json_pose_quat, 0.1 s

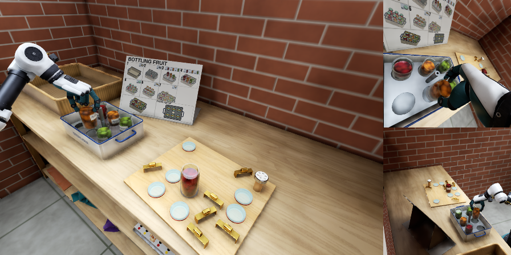R 625 -259 160, 0 0 -100, 46 -89 0, 49, tips 16 14 125, 24 77 126, 6 78 126, -10 42 56, -22 42 51. Base. Camera 112 -816 525, 80 20 -56, 27 -96 4
{"arm": {"position": [0.625, -0.259, 0.160], "rotation": [0.001, 0.971, 0.237, -0.001], "gripper": 0.049, "thumb": [0.016, 0.014, 0.125], "index": [0.024, 0.077, 0.126], "middle": [0.006, 0.078, 0.126], "ring": [-0.010, 0.042, 0.056], "little": [-0.022, 0.042, 0.051]}, "base": [0.000, 0.000, 0.000]}

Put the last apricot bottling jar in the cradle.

{"arm": {"position": [0.624, -0.259, 0.124], "gripper": 0.034, "thumb": [0.017, 0.038, 0.120], "index": [0.023, 0.065, 0.124], "middle": [0.006, 0.066, 0.123], "ring": [-0.011, 0.042, 0.056], "little": [-0.021, 0.042, 0.051]}}
